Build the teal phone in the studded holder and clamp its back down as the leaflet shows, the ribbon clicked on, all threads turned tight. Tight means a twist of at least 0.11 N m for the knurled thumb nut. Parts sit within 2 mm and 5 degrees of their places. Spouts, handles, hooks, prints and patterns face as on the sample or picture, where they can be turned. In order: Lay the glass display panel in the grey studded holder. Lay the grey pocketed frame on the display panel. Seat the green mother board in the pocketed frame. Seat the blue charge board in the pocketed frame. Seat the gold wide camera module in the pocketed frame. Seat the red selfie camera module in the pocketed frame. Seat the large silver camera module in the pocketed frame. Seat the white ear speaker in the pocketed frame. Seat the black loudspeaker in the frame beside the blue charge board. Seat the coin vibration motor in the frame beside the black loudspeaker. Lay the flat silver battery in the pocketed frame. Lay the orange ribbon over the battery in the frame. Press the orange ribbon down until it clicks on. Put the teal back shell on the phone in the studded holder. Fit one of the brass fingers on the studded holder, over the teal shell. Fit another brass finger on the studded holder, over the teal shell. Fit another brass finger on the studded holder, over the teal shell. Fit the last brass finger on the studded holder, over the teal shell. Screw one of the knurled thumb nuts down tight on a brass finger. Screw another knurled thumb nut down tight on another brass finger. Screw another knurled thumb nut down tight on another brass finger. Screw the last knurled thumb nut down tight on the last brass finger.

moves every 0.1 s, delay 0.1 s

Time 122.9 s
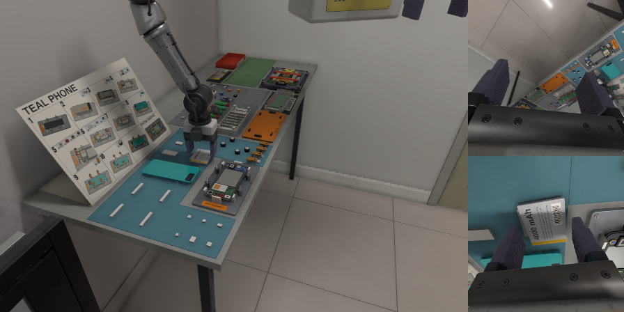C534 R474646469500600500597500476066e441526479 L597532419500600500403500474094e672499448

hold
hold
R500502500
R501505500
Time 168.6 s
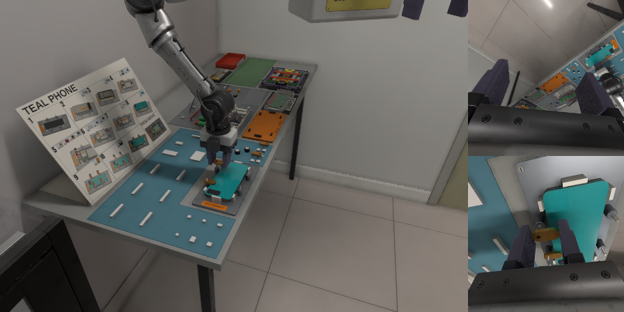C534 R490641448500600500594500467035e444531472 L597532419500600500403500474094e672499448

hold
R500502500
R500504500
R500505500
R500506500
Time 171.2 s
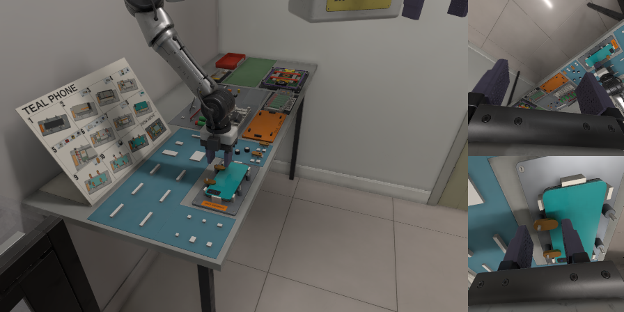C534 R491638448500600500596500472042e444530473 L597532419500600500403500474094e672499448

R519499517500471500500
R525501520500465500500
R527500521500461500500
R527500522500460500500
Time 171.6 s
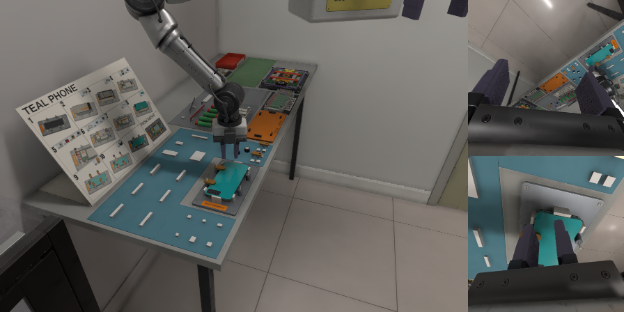C534 R500638457500600500598500522025e445533472 L597532419500600500403500474094e672499448

R526500523501460500500
R527501523501460500500
R527502522500460500500e509517488
R526504522500461500500
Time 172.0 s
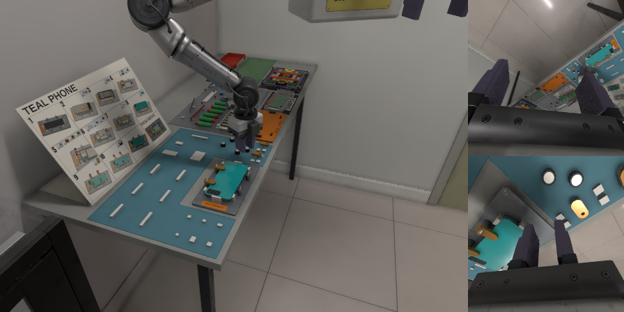C534 R511638467500600500568500574025e448540469 L597532419500600500403500474094e672499448

R522509518500467500500
R516518514500476500500
R509520508500486500500
R504514503
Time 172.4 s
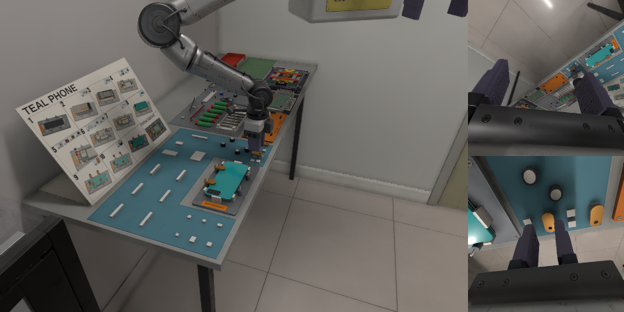C534 R519645473500600500535500594025e453550465 L597532419500600500403500474094e672499448

R500507500
R499503500500500500500
R500501500
hold
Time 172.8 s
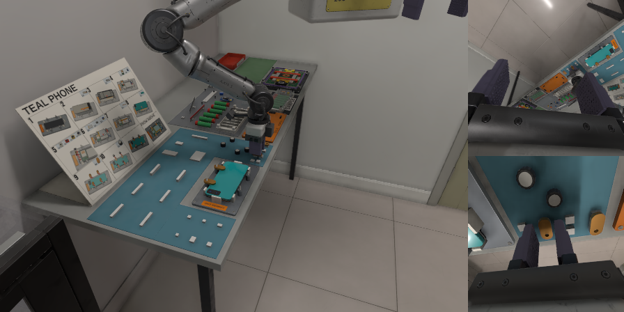C534 R519647474500600500534500594025e454551465 L597532419500600500403500474094e672499448

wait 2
R500502500
R500503500
R500504499
R500505499
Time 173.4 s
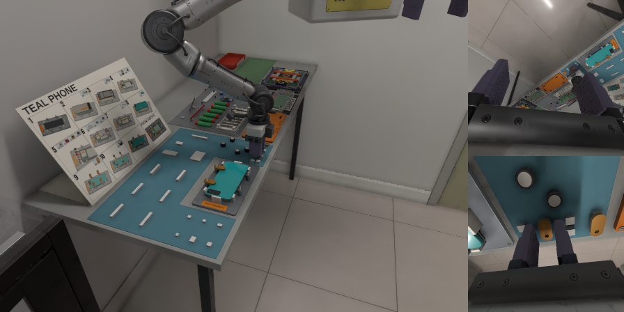C534 R519647473500600500534500594025e454552465 L597532419500600500403500474094e672499448

R500505500
R500504501
R500502500
hold
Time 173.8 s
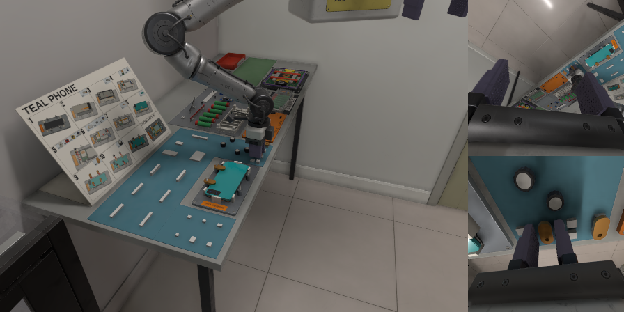C534 R519649473500600500534500594025e455553465 L597532419500600500403500474094e672499448

R500500500500500500485
hold
hold
hold
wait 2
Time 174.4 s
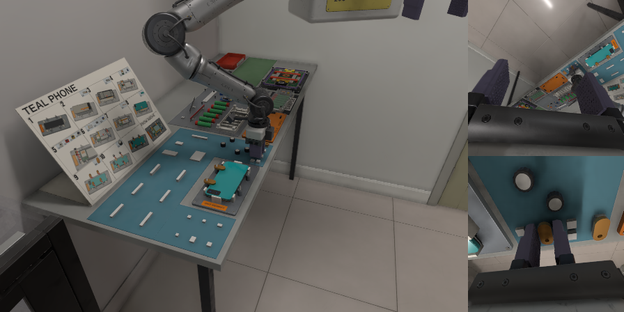C534 R519649473500600500534500594016e455553465 L597532419500600500403500474094e672499448

hold
hold
R500495500
R500488499
R497477492
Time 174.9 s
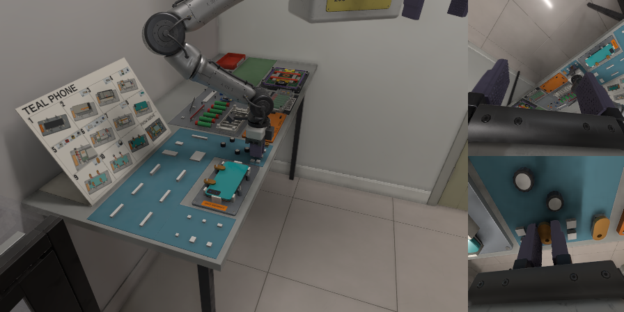C534 R519648473500600500534500594016e454551465 L597532419500600500403500474094e672499448

R494471482
R488477468
R485488457
R483495452
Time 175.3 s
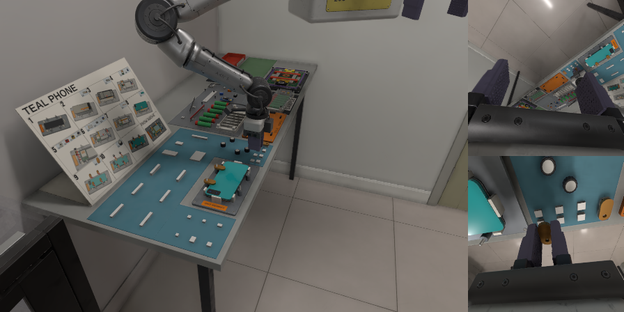C534 R515638463500600500534500594016e450541465 L597532419500600500403500474094e672500448

R483499451500499500500
R482500451
R482500450
R482500451e504495489
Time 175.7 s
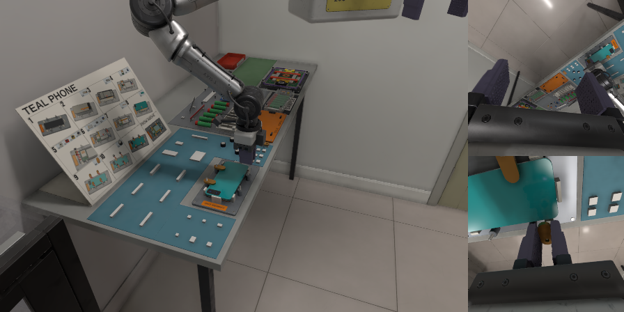C534 R509637442500600500533500594016e450538462 L597532419500600500403500474094e672499448

R484500456e505497489
R489501468e505500491
R494503482
R498507494
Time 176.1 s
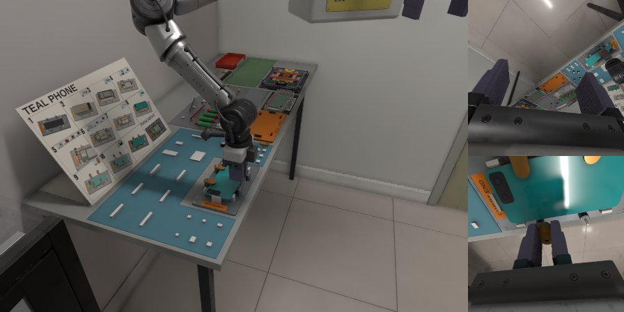C534 R503638425500600500533500594016e453537458 L597532419500600500403500474094e672500448

R499508499
R500506500
R500502500
hold
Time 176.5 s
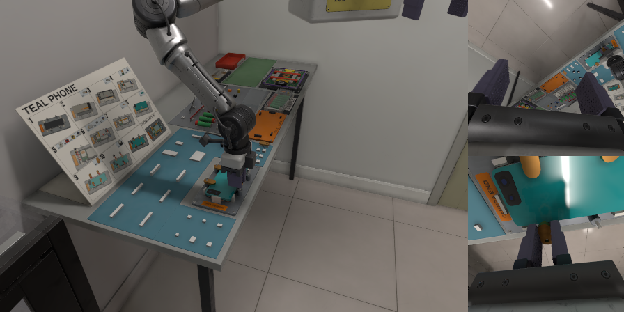C534 R503640424500600500533500594016e453539458 L597532419500600500403500474094e672500448

hold
hold
R500502500
R500504500
R500505500
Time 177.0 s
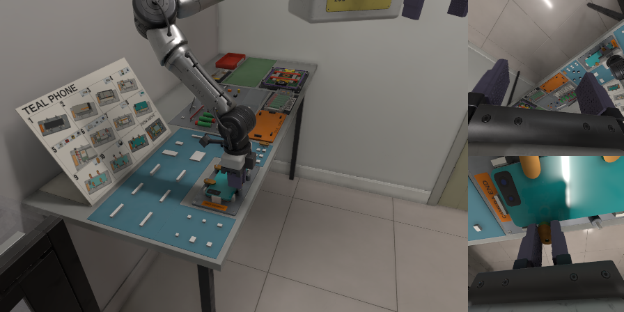C534 R503641424500600500533500594016e454539458 L597532419500600500403500474094e672500448

R500505500
R500506500
R500506500
R500505500
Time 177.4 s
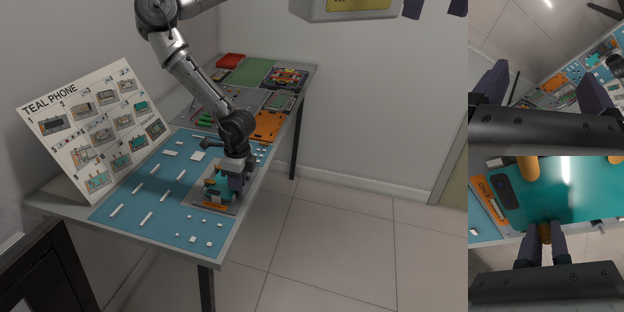C534 R503644424500600500533500594016e454541457 L597532419500600500403500474094e672500448

R500504500
hold
R500501500
hold
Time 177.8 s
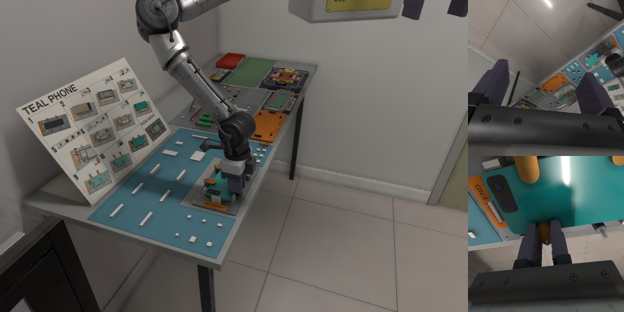C534 R503645424500600500533500594016e455541457 L597532419500600500403500474094e672500448

hold
R500500500500499500510
R500500500500499500507
hold
hold
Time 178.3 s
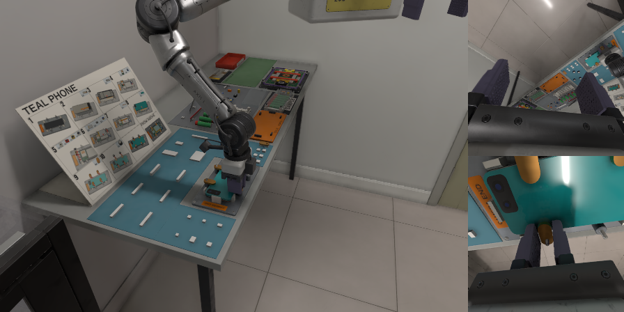C534 R503645424500600500533500595026e455541457 L597532419500600500403500474094e672500448

R500499500
R500494500500501500500
R500488502
R503486510
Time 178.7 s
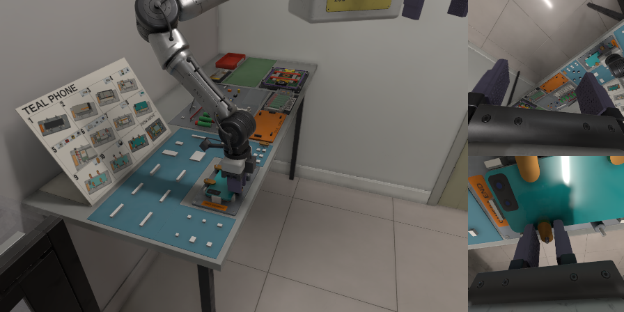C534 R503642424500600500533500594023e454540458 L597532419500600500403500474094e672500448

R507487520
R513493534
R517498545500500500503
R520500550
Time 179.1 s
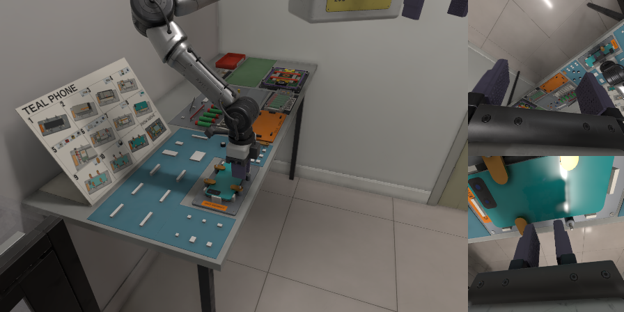C534 R508639438500600500533500594023e451538462 L597532419500600500403500474094e672500448

R520500550
R520501550
R520501550
R520500550e504514501
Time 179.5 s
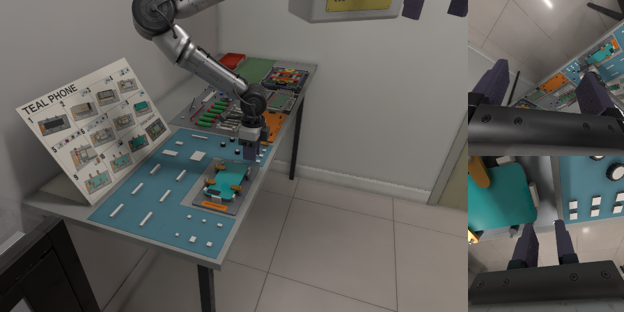C534 R516639460500600500533501594026e451543464 L597532419500600500403500474094e672500448

R519500550
R519501549
R518504548
R515511539
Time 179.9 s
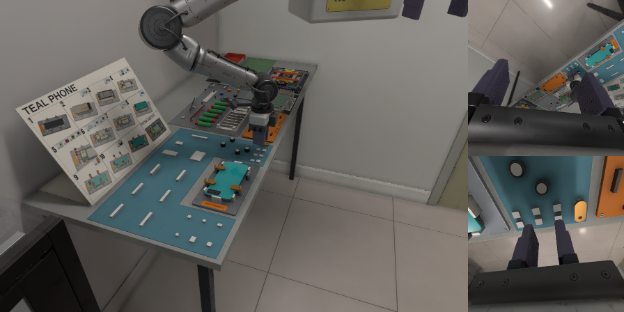C534 R523639482500600500533501594026e454552466 L597532419500600500403500474094e672500448

R510518527
R505517513
R501511503
R499506499
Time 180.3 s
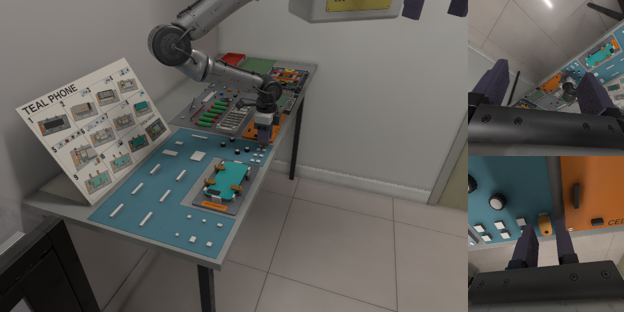C534 R526646489499600500533500594026e458560468 L597532419500600500403500474094e672500448

hold
R501500500
hold
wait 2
R500502500
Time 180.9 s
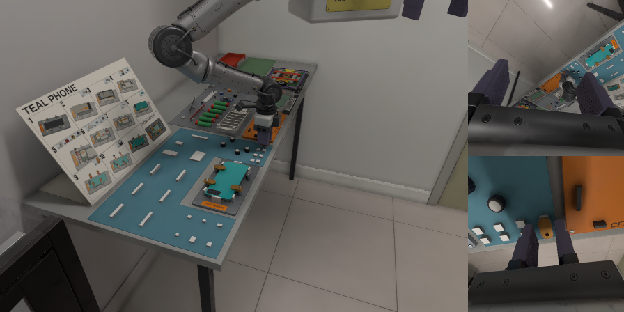C534 R526646489500600500533500594026e458560467 L597532419500600500403500474094e672500448

R500503500
R500504500
R500505500
R500505500
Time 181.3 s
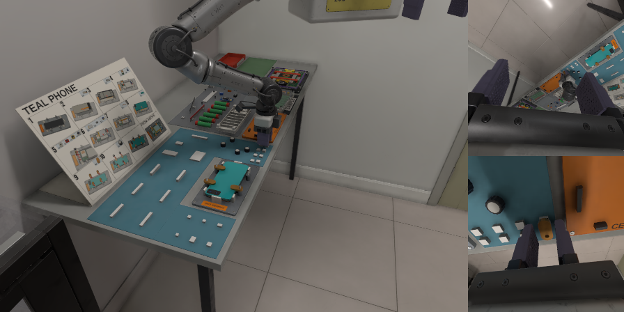C534 R526648489500600500533500594026e458561468 L597532419500600500403500474094e672500448

R500504500
hold
hold
R500500500500499500484
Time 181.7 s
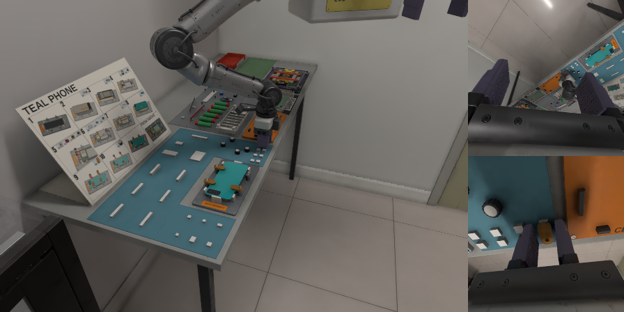C534 R526649489500600500533500594026e459562468 L597532419500600500403500474094e672500448

hold
R500500500500500500500
hold
hold
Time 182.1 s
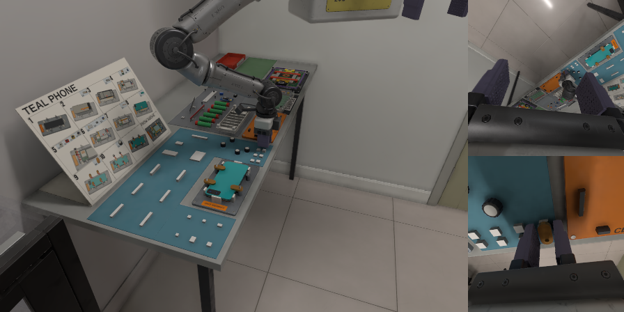C534 R526649489500600500533500594017e459562468 L597532419500600500403500474094e672500448

hold
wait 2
R500495500
R500488499
R497478492
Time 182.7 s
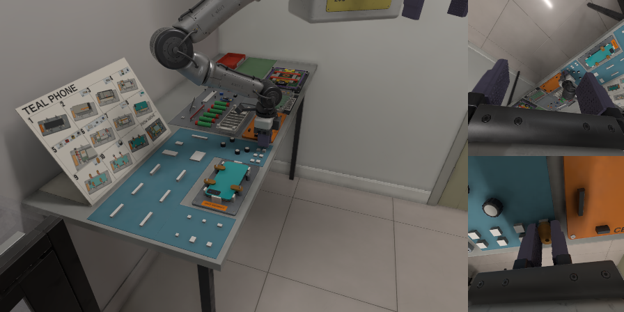C534 R526648489500600500533500594016e458560468 L597532419500600500403500474094e672500448

R494471483
R488477470
R483488459
R482496452e492472492
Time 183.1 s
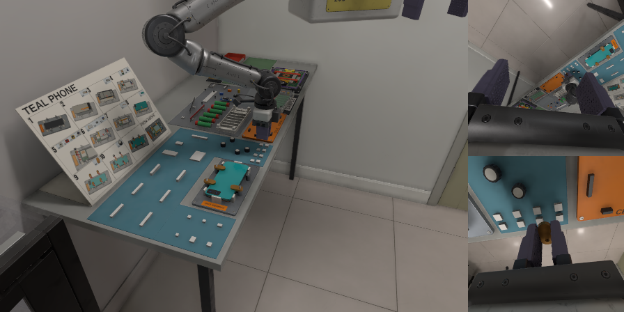C534 R522638479500600500533500594016e452549466 L597532419500600500403500474094e672500448

R482499451
R481500451
R481500453
R482500453
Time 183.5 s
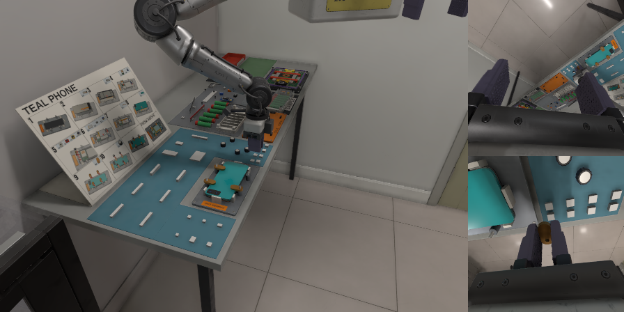C534 R515637458500600500533500594016e451540464 L597532419500600500403500474094e672499448

R484500456
R488501468
R493503483
R497507494
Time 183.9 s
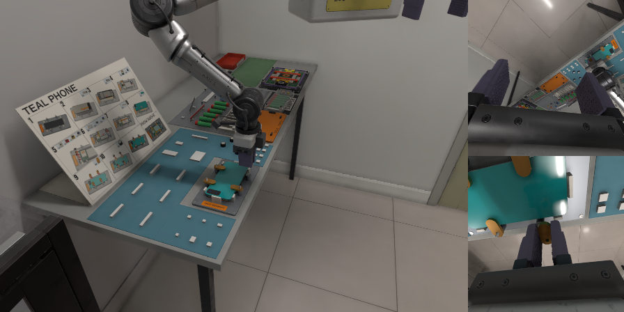C534 R509638442500600500533500594016e451538462 L597532419500600500403500474094e672499448

R500508499
R500506501
hold
R500500500
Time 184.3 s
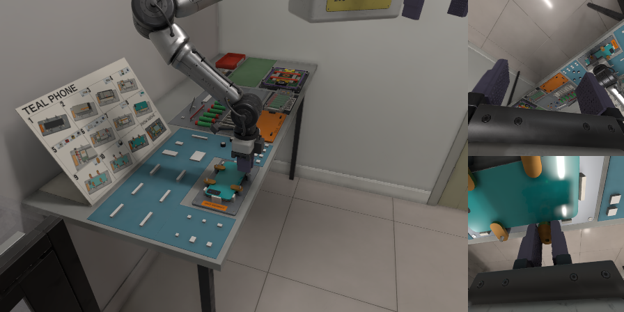C534 R509640441500600500533500594016e452540461 L597532419500600500403500474094e672499448

hold
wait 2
R500502500
R501504500
R501505500
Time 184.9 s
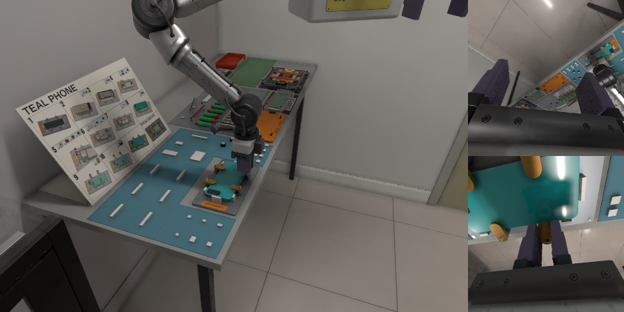C534 R509641441500600500533500594016e452540461 L597532419500600500403500474094e672499448

R500505500
R499506500
R499506500
R500505500
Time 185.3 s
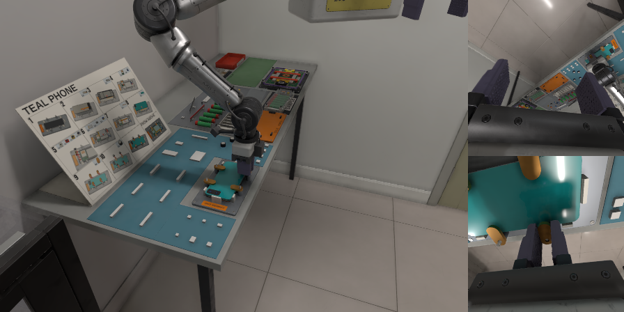C534 R509643441500600500533500594016e453542461 L597532419500600500403500474094e672499448

R501504500500500499500
R500503500
hold
hold
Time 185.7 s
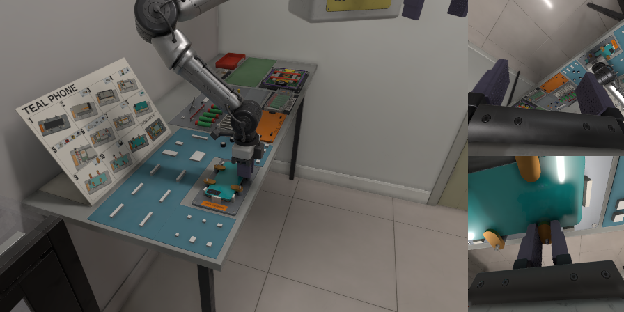C534 R509645441501600500533500594016e453542461 L597532419500600500403500474094e672499448

hold
R500500500500500500510
R500500500500500500507
hold
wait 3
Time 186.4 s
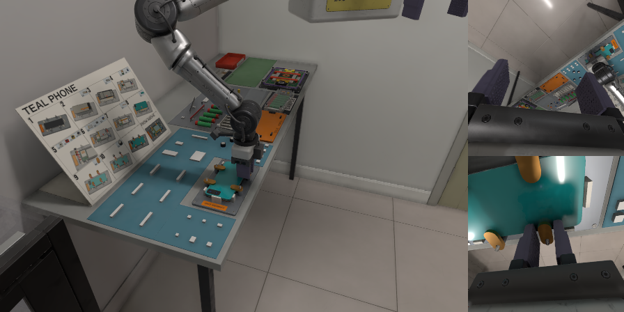C534 R509645441501600500533500594023e453542461 L597532419500600500403500474094e672499448

R500499500
R500493500
R500487502500500500503
R498486512500497500500
R496489524500495500500
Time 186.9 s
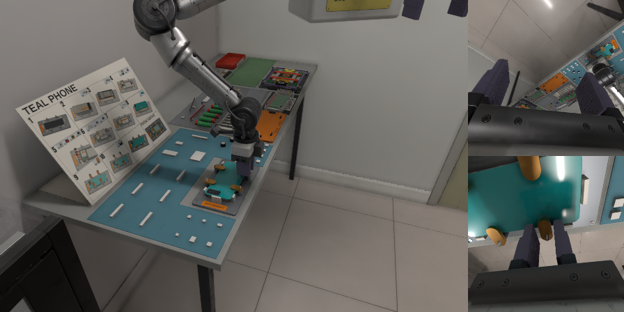C534 R509641442501600500532500595023e451539462 L597532419500600500403500474094e672499448

R494494540500492500500
R493498551500490500500
R493501556500489500500
R493504554500489500500
